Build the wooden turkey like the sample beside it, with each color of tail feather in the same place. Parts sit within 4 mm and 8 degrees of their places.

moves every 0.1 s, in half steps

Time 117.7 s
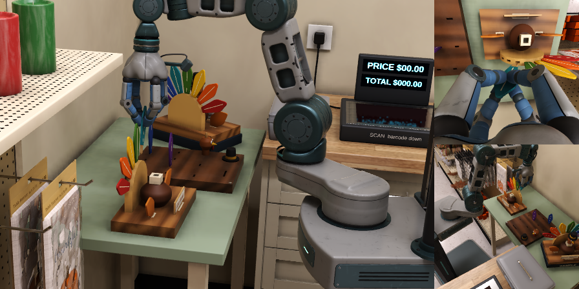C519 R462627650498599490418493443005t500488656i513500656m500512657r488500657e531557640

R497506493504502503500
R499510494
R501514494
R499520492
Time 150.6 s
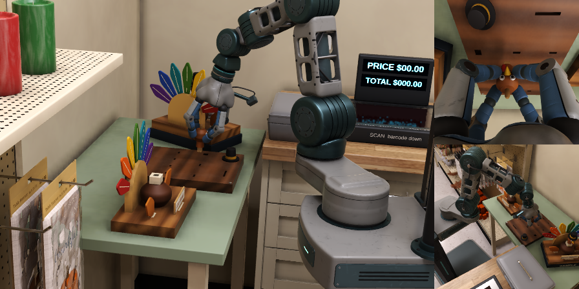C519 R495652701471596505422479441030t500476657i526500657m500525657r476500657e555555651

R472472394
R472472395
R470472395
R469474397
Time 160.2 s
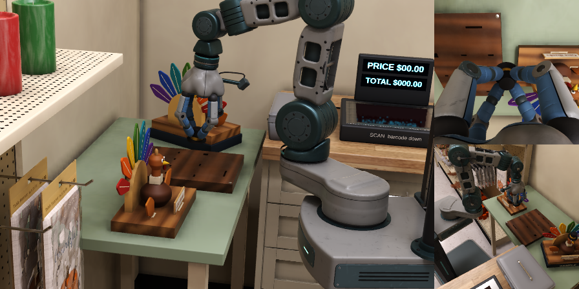C519 R492637664490600503419494442020t500480657i521500657m500519657r481500656e560554631

R448464416
R446468413498500500500
R442472413
R442480415
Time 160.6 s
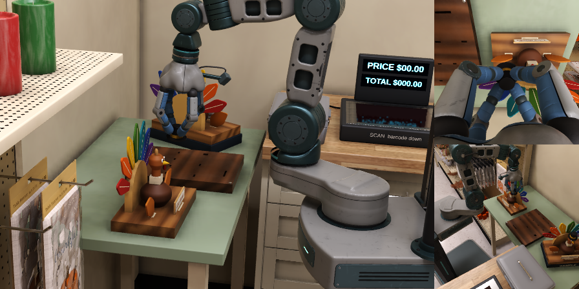C519 R481631648491600502418494443020t500480657i521500657m500519657r481500656e555554626

R443486419498500500500
R453494435
R466502453
R484504477
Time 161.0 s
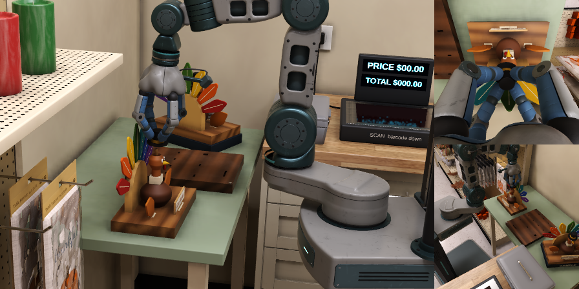C519 R471629634491600502418494443020t500480657i521500657m500519657r481500656e548553623

R495502493500500500500
hold
Rm500476487r519500490
R500500502498500500500
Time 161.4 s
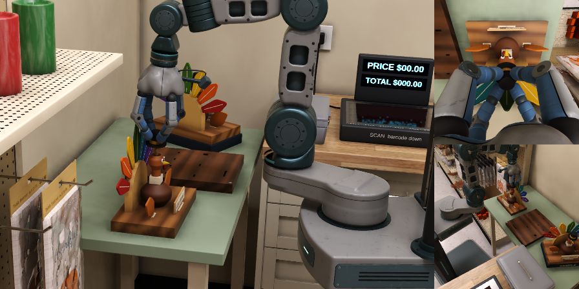C519 R471630633491600502418494443020t500480657i521500657m500519657r481500656e547553623

R499504504495500493500
R497508504492500488500
R496510501494500491500
R498512500
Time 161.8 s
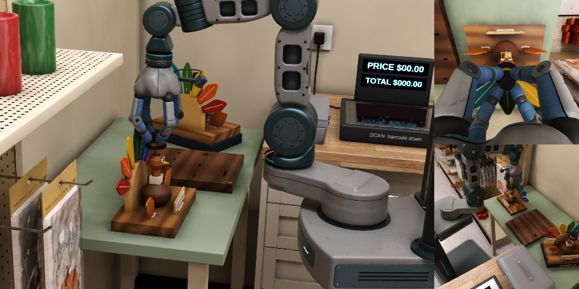C519 R470631633497600497418496443020t500480657i521500657m500519657r481500656e542553624

R502514500
R502518500
R500520500
R500518500
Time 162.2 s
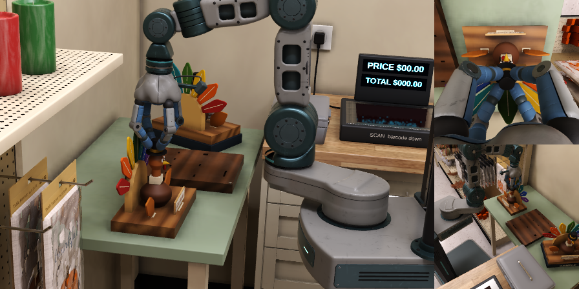C519 R470635633497600497418496443020t500480657i521500657m500519657r481500656e542553624

R500512500
R500504500
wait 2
R500500500t500507497i489500495m500488494r509500496
Rt500500501i500500501m500501500r499500500
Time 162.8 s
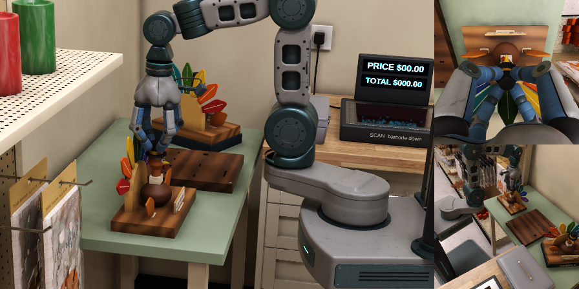C519 R470636633497600497418496443021t500479657i521500657m500519657r481500657e541553624

R500498500t500498500i502500500m500502500r498500500
R500496500t500496500i504500500m500504500r496500500
R500486500t500489499i510500499m500512500r489500500
R502472500t500478499i521500499m500523499r479500500
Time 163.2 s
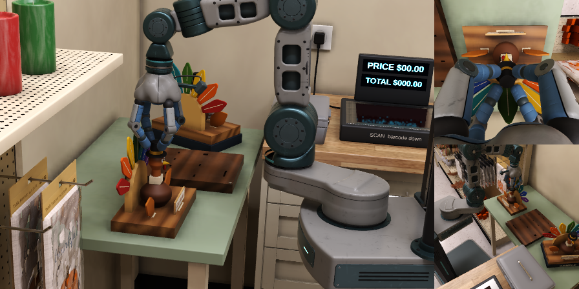C519 R470634633497600497418496443035t500472657i528500657m500526657r474500657e542553624

R504464501t500483500i517500500m500519500
R510462502m500512500r487500500
R532458506
R557454508
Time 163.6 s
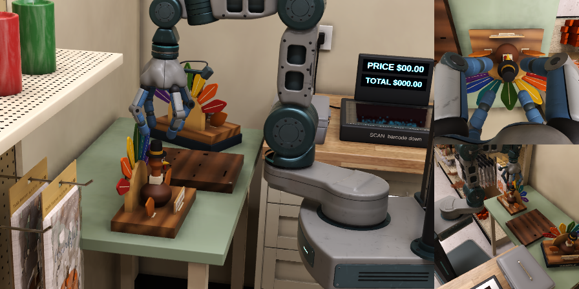C519 R475625634497600498418496443065t500458657i542500657m500542657r458500657e546553624

R572450507
R572452505
R560464503
R544480502
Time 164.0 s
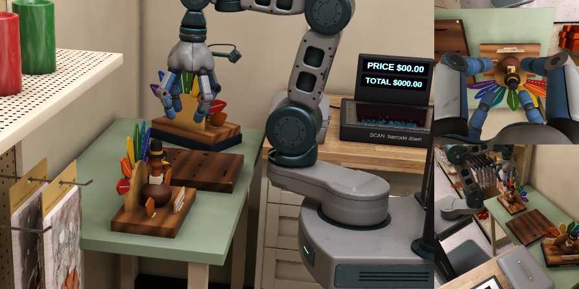C519 R489616635496600498418496443065t500458657i542500657m500542657r458500657e560555622

R522492502
hold
hold
hold
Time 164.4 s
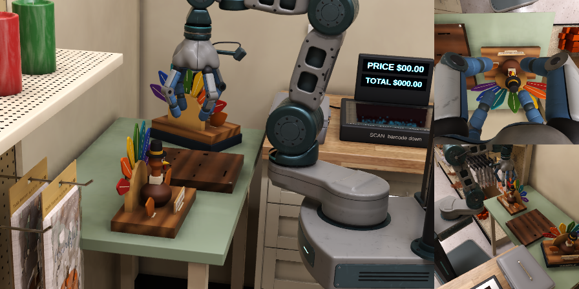C519 R491616635497600498418496443065t500458657i542500657m500542657r458500657e562555622

R500500500
hold
hold
hold
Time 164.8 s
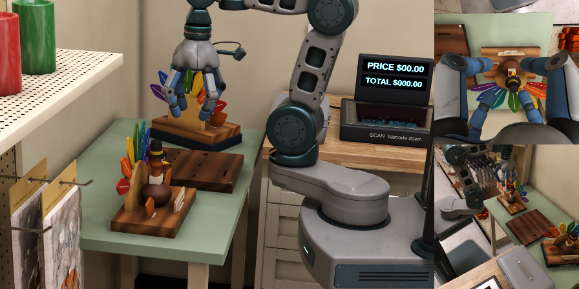C519 R491616635497600497418496443065t500458657i542500657m500542657r458500657e562555622

hold
hold
hold
hold
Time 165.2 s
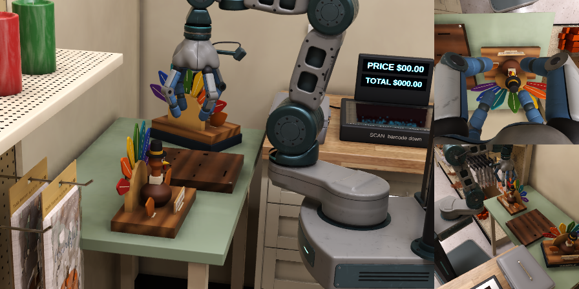C519 R491616635497600497418496443065t500458657i542500657m500542657r458500657e562555622

done
